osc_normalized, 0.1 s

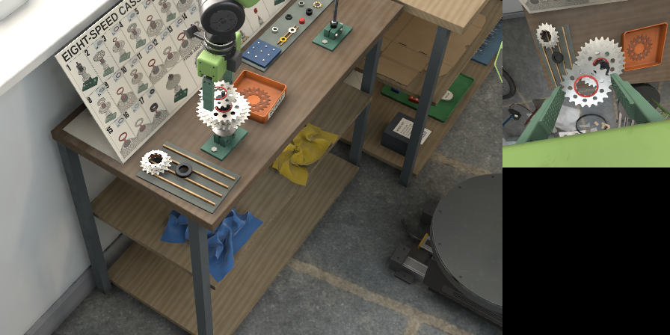R 868 10 205, 4 -2 -100, -52 -85 0, 82. Base. Camera 931 1212 1427, -7 -63 -78, -99 10 1

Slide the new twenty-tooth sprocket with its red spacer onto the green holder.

[-0.018, -0.056, -0.033, -0.004, 0.002, 0.005, -0.47, 0.000, 0.000, 0.000]
